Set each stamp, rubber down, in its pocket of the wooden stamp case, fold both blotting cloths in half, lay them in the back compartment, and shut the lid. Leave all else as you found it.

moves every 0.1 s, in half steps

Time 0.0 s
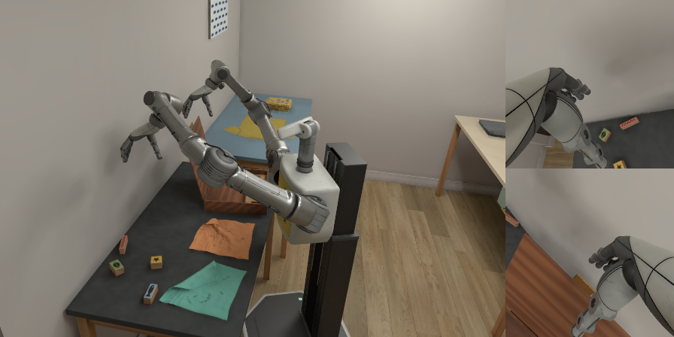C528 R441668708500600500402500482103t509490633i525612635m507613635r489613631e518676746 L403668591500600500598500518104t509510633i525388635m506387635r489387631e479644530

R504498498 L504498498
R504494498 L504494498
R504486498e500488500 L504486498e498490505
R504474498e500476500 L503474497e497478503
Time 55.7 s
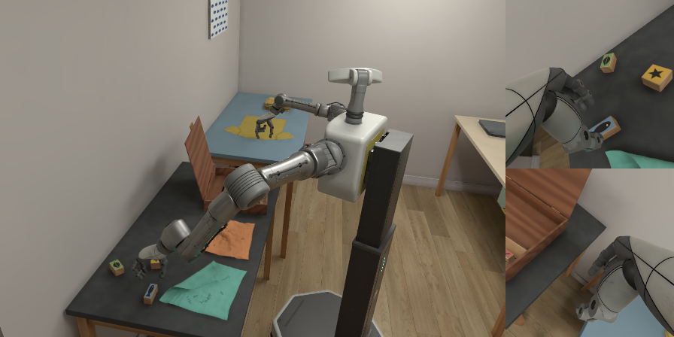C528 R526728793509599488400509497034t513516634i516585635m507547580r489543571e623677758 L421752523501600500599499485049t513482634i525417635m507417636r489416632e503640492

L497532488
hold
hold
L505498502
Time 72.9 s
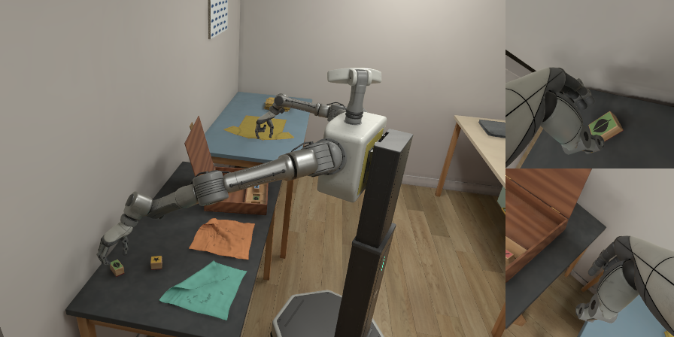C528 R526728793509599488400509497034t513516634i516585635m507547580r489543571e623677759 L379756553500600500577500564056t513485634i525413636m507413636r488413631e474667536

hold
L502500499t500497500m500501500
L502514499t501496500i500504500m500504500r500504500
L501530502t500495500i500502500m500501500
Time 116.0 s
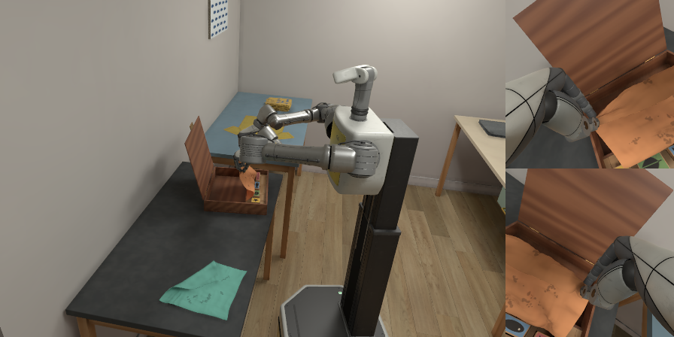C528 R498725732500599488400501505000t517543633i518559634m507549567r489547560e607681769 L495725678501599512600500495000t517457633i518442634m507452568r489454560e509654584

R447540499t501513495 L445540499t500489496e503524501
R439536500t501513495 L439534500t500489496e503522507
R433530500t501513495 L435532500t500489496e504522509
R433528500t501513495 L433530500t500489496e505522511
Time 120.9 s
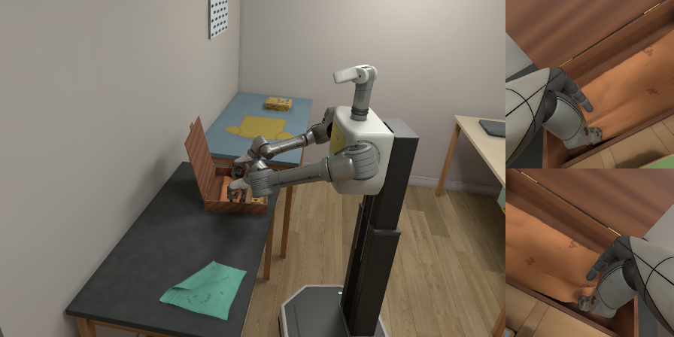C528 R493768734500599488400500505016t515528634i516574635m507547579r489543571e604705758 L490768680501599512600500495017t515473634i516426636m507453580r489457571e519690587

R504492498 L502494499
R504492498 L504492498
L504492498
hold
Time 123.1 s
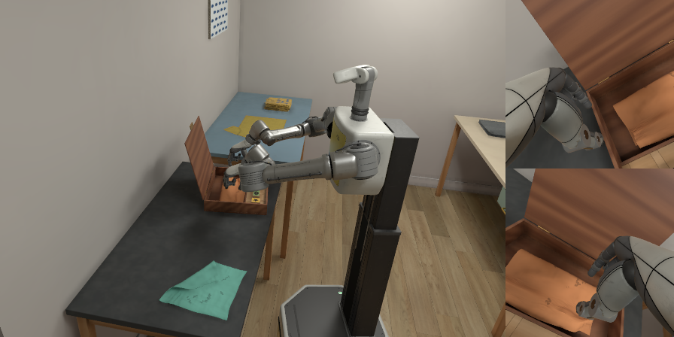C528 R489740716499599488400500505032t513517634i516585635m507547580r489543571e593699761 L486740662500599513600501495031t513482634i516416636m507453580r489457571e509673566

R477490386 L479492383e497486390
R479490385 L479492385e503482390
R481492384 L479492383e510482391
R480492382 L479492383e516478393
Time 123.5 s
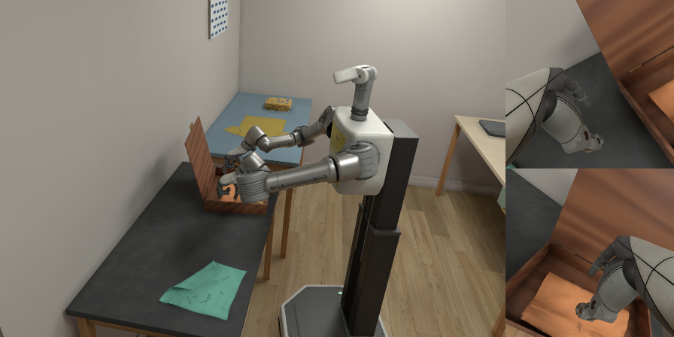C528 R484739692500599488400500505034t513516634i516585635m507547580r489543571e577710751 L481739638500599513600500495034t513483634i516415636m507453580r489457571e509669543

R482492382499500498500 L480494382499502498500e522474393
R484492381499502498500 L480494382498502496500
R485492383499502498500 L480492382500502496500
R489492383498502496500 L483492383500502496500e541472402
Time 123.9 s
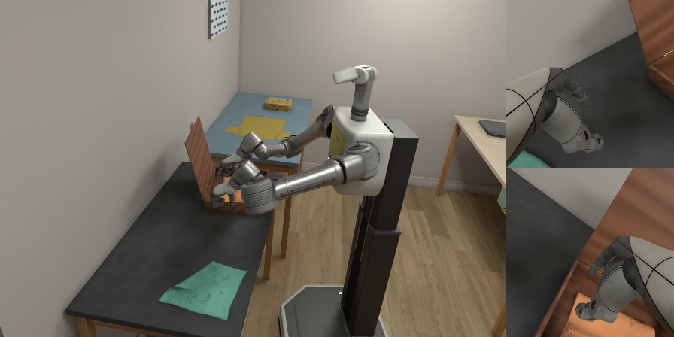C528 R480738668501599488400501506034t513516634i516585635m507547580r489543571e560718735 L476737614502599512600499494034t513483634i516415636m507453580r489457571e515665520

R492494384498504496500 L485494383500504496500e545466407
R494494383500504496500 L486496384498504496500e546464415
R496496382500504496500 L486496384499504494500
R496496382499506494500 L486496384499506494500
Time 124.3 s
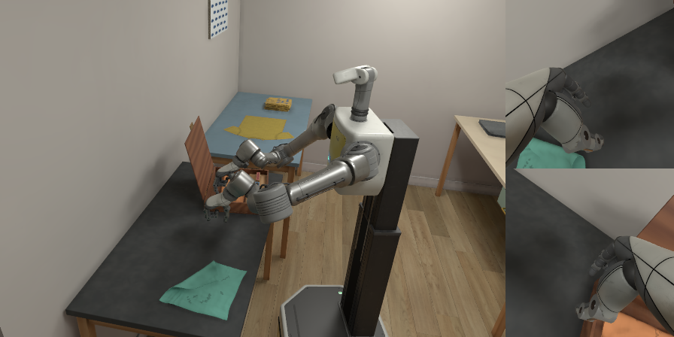C528 R478737643504599488401505509034t513516634i516585635m507547580r489543571e546723714 L473737590506599512599495491034t513483634i516415636m507453580r489457571e525657501

R498496383499506494500e449500396 L487496384499506494500
R503496384499506494500e454496396 L489498383499506492500
R505496383499506492500e461494393 L489498383499506492500
R505498385497508493500e466494390 L489498387499508492500
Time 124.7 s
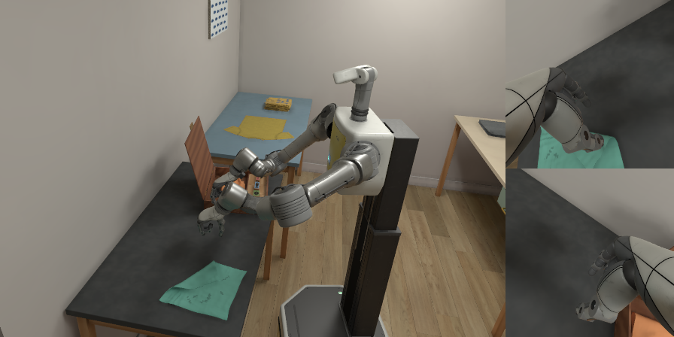C528 R478737618509599487402511514034t513516634i516586635m507547580r489543571e536723692 L470737565512599511599490486034t513483634i516415636m507453580r489457571e536649488

R503498384497508493500e461476404 L489498387499508492500
R503500386497506493500e447454421 L489496387496508491500
R503498386497506493500e438434431 L489496387496506491500
R504498387497508493500e440424430 L490496389497506493500
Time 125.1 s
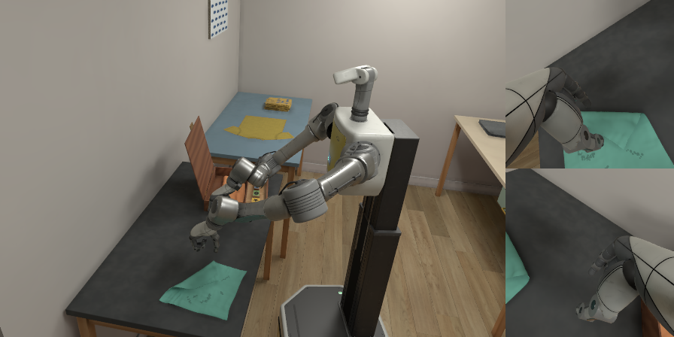C528 R478737593514598486403516519034t513516634i516585635m507547580r489543571e526715674 L468737541519598509597483481034t513483634i516414636m507453580r489457571e544640482

R504496387497508493500e444418424 L490496389497508493500
R504496387497508493500e451414421 L492498388497508493500
R504498396497506493500e462416421 L491498397497506493500
R503496416495506493500e476430432 L493496418497506493500
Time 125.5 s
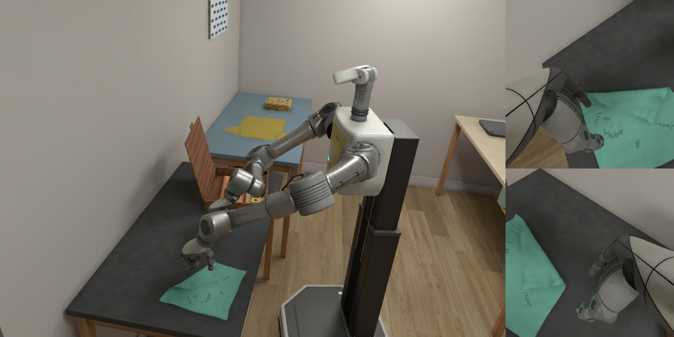C528 R479737570518597484405522524034t513516634i516586635m507547580r489543571e516697657 L465737517524597507595478476034t513483634i516414636m507453580r489457571e547634481

R502496443496504495500e491458447 L498496444
R502496473 L500496474
hold
hold
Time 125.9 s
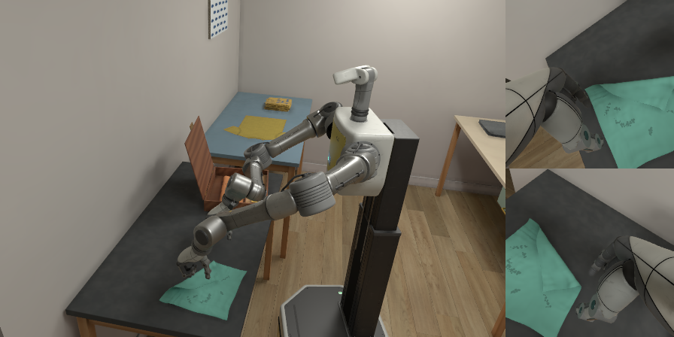C528 R479737561520596483406524525034t513516634i516586635m507547580r489543571e515692651 L464737509526596506594476475034t513483634i516414636m507453580r489457571e547634481

R502498504
hold
hold
R502498504
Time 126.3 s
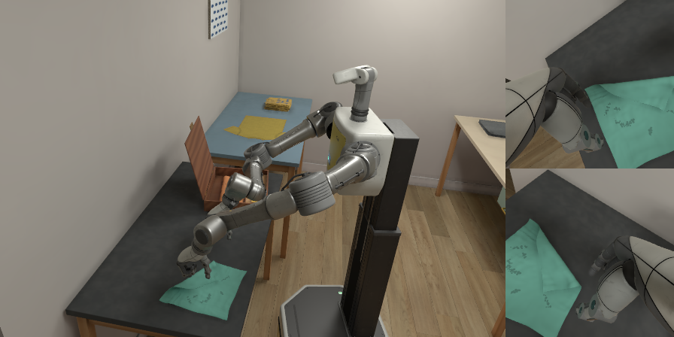C528 R479737561520596482406524525034t513516634i516586635m507547580r489543571e515692651 L464737510526596506594476475034t513483634i516414636m507453580r489457571e547634481

R502500506 L504498505
hold
R502498504
hold
hold
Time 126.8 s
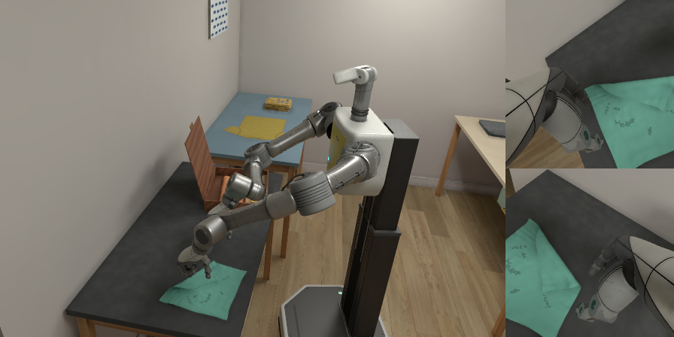C528 R479737562520596482406524525034t513516634i516586635m507547580r489543571e515693651 L464737510526596506594476475034t513483634i516414636m507453580r489457571e547634481

R514516498502500504500 L514516496500500504500
R529538492502502510500 L529538492502500510500
R545560488503502518500 L546562485504500516500
R556572483505500522500e521524482 L556574483506502519500
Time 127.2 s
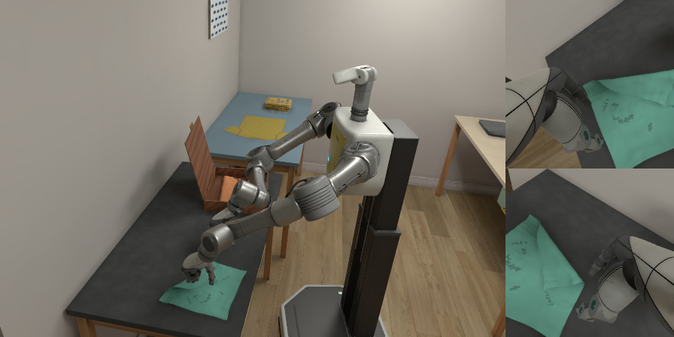C528 R483744560513598484405517526034t513516634i516586635m507547580r489543571e518697650 L469744508520598507595482474034t513483634i516414636m507453580r489457571e551637477

R559580481505500522500e510502476 L560582483506502524500
R556582483505500522500e503484466 L559584486508502523500
R543584488504500516500e504482464 L552586489505500517500
R528578495504500509500e507486465 L535580491504500514500
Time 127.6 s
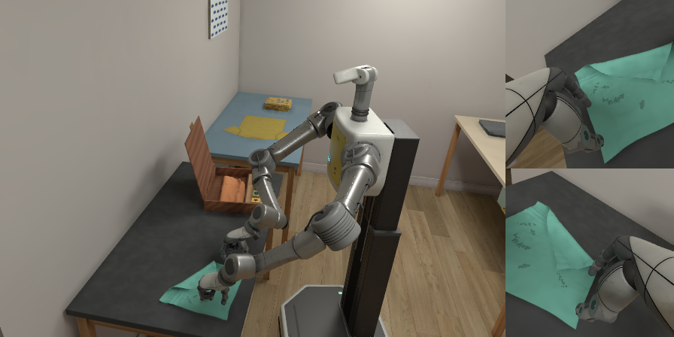C528 R493762556499599488404502527034t513516634i516586635m507547580r489543571e520696644 L479761504507599510596496473034t513483634i516414636m507453580r489457571e565655470

R513560501502500504500e509496475 L518564497
R506540504e511506485 L506544499
R502522504 L501524502
R503514503 L503516503
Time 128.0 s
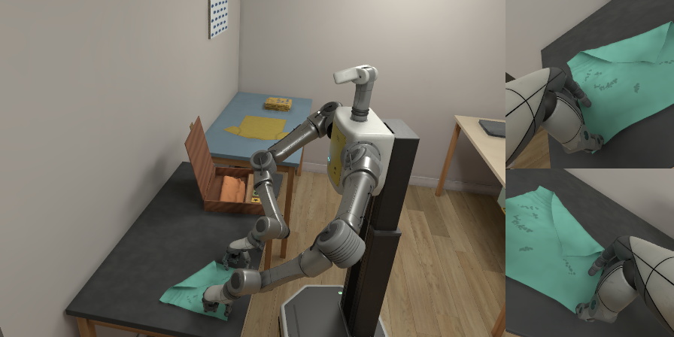C528 R495772556497599489404500527034t513516634i516586635m507547580r489543571e521696641 L481772504504599511596500472034t513483634i516414636m507453580r489457571e569667469

R503506501
hold
Lt500501500
hold
Rt500501500i500499500 Lt500499500i500502500
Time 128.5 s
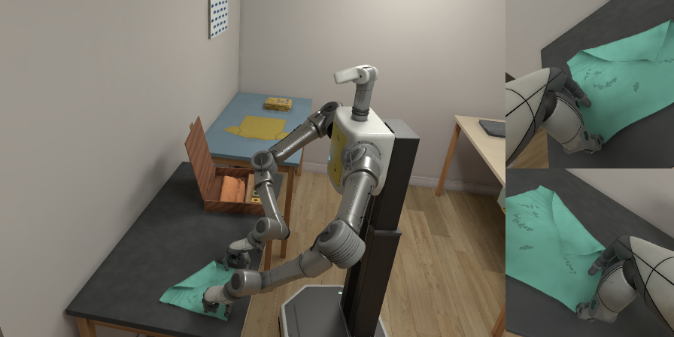C528 R495772556497599488404500527034t513517634i516586635m507547580r489543571e522697641 L481772504503599511596500472034t513483634i516414636m507453580r489457571e569668470

R504502500t500502500i500498500 L504502500t500497500i500503500
R506502499t501509499i501491499m500500499r500500499 L507502501t501490499i501509499m500500498r500499498
R508502499t501515498i501485498m500500496r500500497 L509502501t501484498i501516498m500500496r500500497
R508502499t501518497i501481497 L511502500t501481497i501517497r500500497
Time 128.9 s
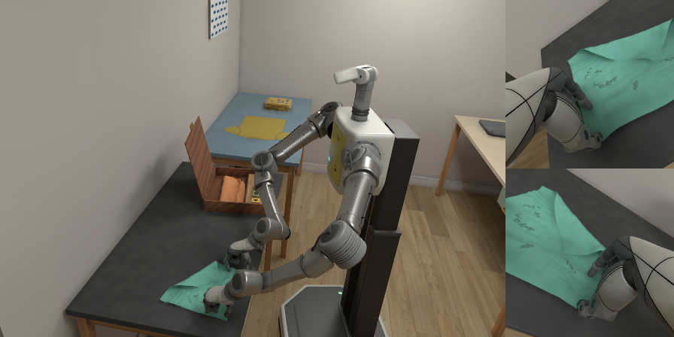C528 R496773556497599489404500527027t514521633i517582635m507547578r489543570e522697640 L482772503503599511596500473026t514480634i517422635m507453578r489456569e569667469

R509502501t501516498i501484498m500500497r500500497 L509502501t501481496i501514497m500500497r500500497
R507500501t500513498i501488498m500500497r500500497 L507500501t501484497i501510498m500500497r500500497
R507498501t500510498i501491498m500500497r500500497 L505500502t500489498i501508499m500500497r500500497
R507498501t500509498i501492498m500500497r500500497 L509498501t499493499i500506499m500500497r500500497
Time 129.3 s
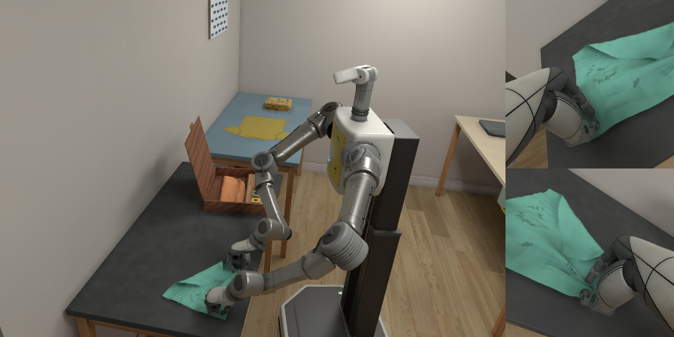C528 R497773556497599489404500527000t517539631i518564632m507547573r489544566e522698640 L483773503503599511596500473000t517459631i518438632m507453574r489456565e571668469

R509498501t500507499i501493499m500500497r500501497 L509496501t499494499i500506499m500500497r500499497
R508498499t499506499i500495500m500500497r500501497 L509496501t499495499m500500497r500499497
R508498499t499506499i500495499m500500497r500501497 L509496501t499495499i500504499m500500497r500499497
R509498501t499506499i500494499m500501497 L509498501t499499500i500501500m500500497r500499498
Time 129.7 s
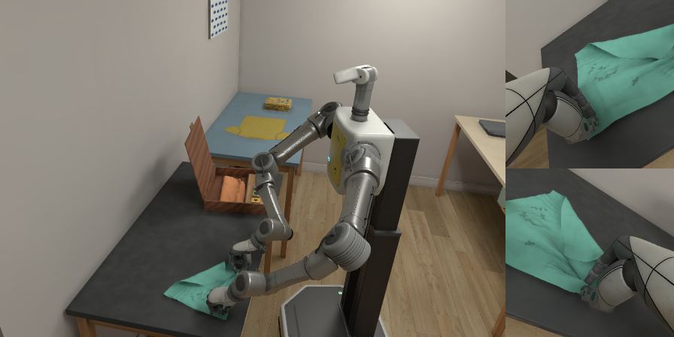C528 R498773555497599488404500527000t518543631i518561632m507547570r489545562e523698640 L485773502503599511596500473000t518455630i518442632m507453570r489455562e572668468

R509498501t500506499i501493498r500501498 L509498501t498510504i498491504m499500510r500501509
R509498501t500506498i501492498 L509498501t498509503i499492503
R509500501t500508498i501491498r500502499 L509498501t499501501i500499501m500500507r500501507
R509500501t500508497i501491497 L509500501t499503501i499497501m500499503r500500503
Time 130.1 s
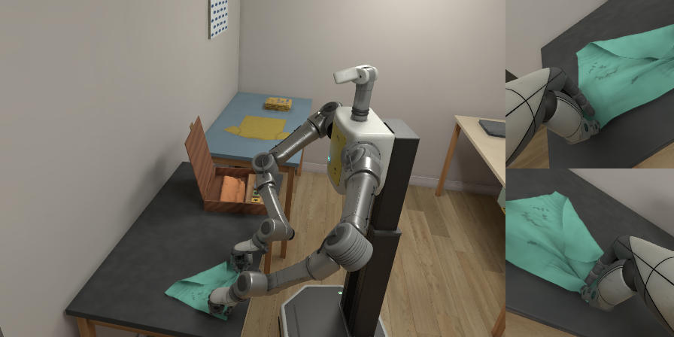C528 R500773555497599488404500527000t518544632i518561634m507548568r489546560e523698640 L486773502503599511596500473000t517460633i517436634m507453579r489456570e574668468

R508500499t500508498i502490497 L509500501t500500501i500501501
R508500499t500509497i502489496 L509500501t500500502
R509500501t500509497 L510500498i500503501
R511500500t500509497 L510502498t500497501i500505500
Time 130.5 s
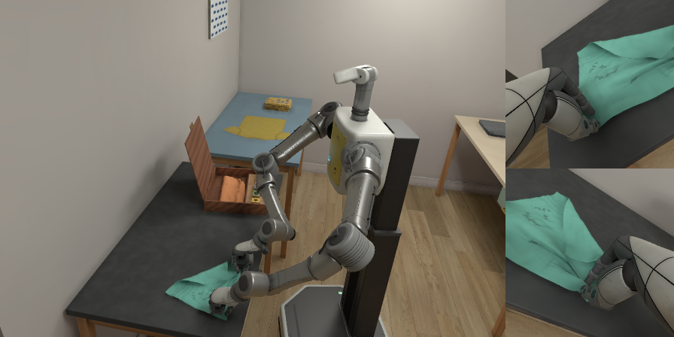C528 R501773555497599489404500527000t518544632i518561634m507548568r489547560e523699639 L487772502503599511596500472001t517460634i517434636m507453580r489457571e575668467

R510500498t500509497 L511502500t501495500i501507499
R508500499t500509497 Lt501495500i500503499
R504498500t500509497i502488496 L506500499t501495500
R503494501t500509497 L504496500t501495500
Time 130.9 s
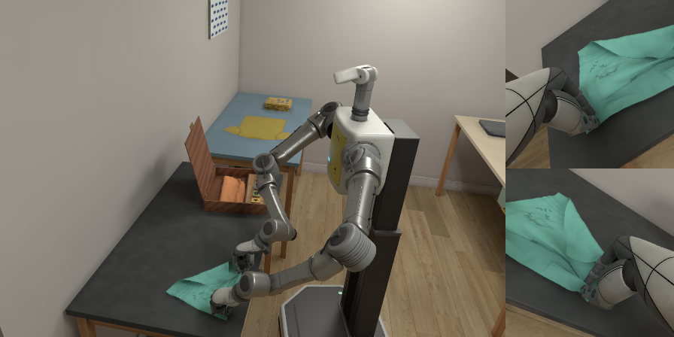C528 R502772554497599489404500527000t518545632i518561634m507548568r489547560e524699639 L488772502503599511596500473000t518455635i517436636m507453580r489457571e576668467

R497482503t500509497 L497484503t501495500
R490468507t500510496e484480503 L490468507t500495498i501507498
R480456509t500510496i501488496e479472507 L481456510t501489496i502514496m500500497r500500497
R472452510t500510496e480472509 L474452511t501484493i503519493
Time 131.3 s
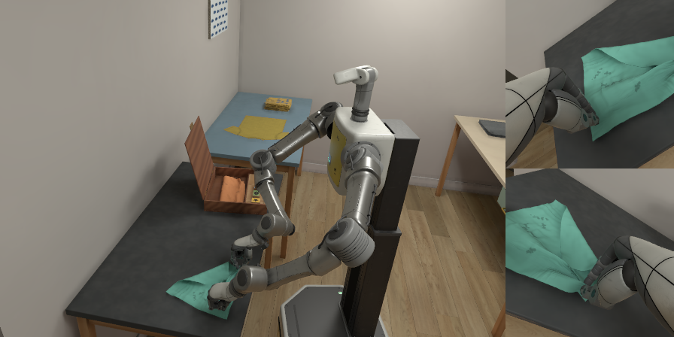C528 R499766555497599488404500527000t518544632i518560634m507548568r489547560e521695640 L485766503503599511596500473000t518452634i517440635m507453579r489457570e574663467

R473458509t501511496e483476507 L474456511t501484493m500500496r500500497
R480466509t501512496e487480505 L480466509t501484493m500500497r500500497
R490480507t501512496e492488501 L489478505t501485494m500500497r500500497
R497490503t501512496 Lt501485494m500500497r500500497
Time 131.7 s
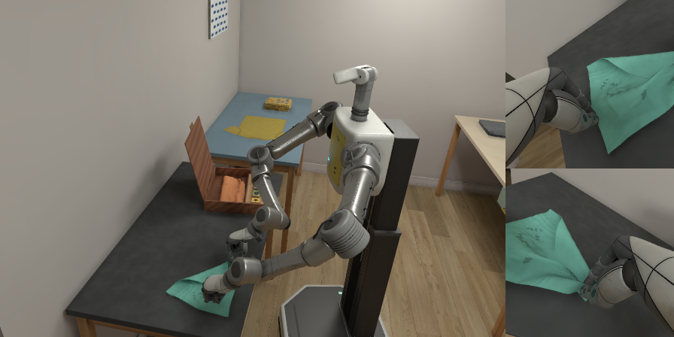C528 R495760556497599488404500527000t518544633i518559634m507548568r489547560e518691643 L481760504503599511596500473000t518451634i517441635m507452575r489457566e570657468

Rt501512495i502488495 Lt501492497i502509497m500500497r500500497
R501498502t501512495 Lt500499499i500502499m500500497r500499497
Rt501512495 Lm500500497
Rt501512495 Lm500500499r500498499
Rt501512496 Lt500498499r500499501
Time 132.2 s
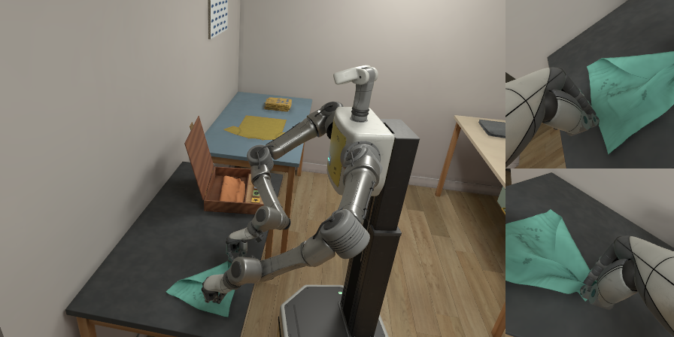C528 R494760556497599488404500527000t518544633i518559634m507548568r489547560e517691643 L481760504503599511596500473000t518453634i517440635m507452571r489455563e570657468

R502498504t501512496 L502498506m500500501r500500502
Rt501512496 Lm500500502
Rt501512495
Rt501512495
Rt501512495
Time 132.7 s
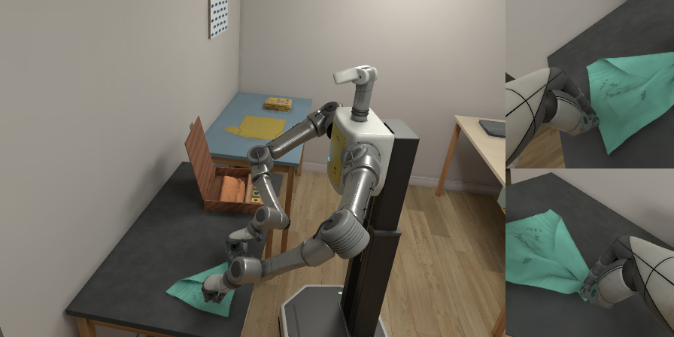C528 R494760556497599488404500527000t518544633i518559634m507548568r489547560e517691643 L481760504503599511596500473000t518453634i517440635m507452573r489455565e570657468

Rt501512495 L502502504t500500499i501500500m500501501r500500501
Rt501512495 L502506510t498512501i499490501m500500502r500501503
Rt501512495 L504510514500502500500t496526501i499478501m500499503r500501505
Rt501512496 L503512516t495530500i498475500m500499504r500501506
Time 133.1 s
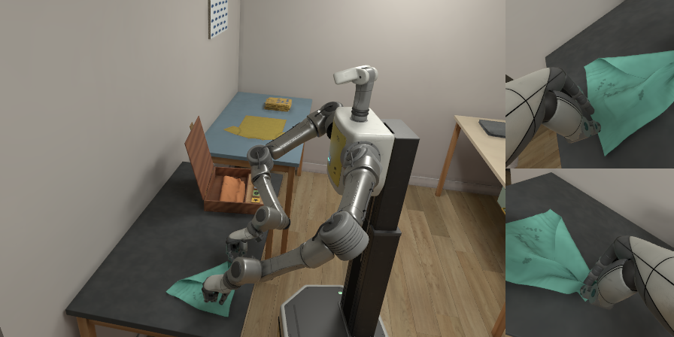C528 R494760556497599489404500527000t518544633i518559634m507548568r489547560e517691643 L481762506504599511596500472014t515469635i517426636m507452576r489456568e569659468

Rt501512496 L502514514501502502500i499482500m500500502
Rt501512496 L502518510501502502500m500500502
Rt501512495 L503520507m500501503
Rt501512495 L503522507t500501500
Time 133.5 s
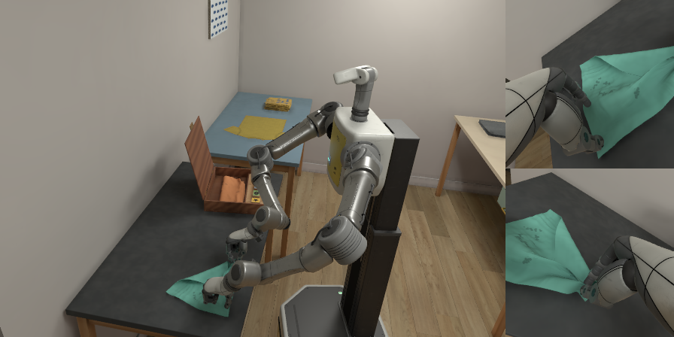C528 R494760556497599489404500527000t518544633i518559634m507548568r489547560e517691643 L481766507503599512596500471036t513485634i516413636m507452579r489457572e569663469

Rt501512495 L502522506
Rt501512495 L502518504500502500500t500499500i500501499
Rt501512495 L502514504
Rt501512495 L502510504i500501500
